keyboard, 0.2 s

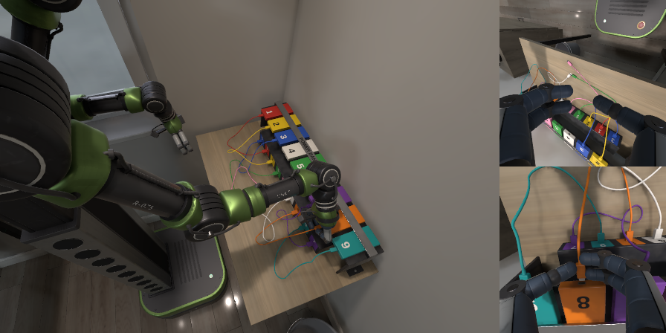R 229 779 296, -2 100 -1, -34 1 94, 6, tips 0 -16 128, 12 5 130, -12 10 130. L -223 709 570, 40 82 -41, -28 54 80, 25, tips 0 22 129, 12 -21 131, -12 -21 131. Base. Camera 910, 1 82 58, 100 -1 0

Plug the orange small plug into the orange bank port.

R> d3 w1 x6 L> x1
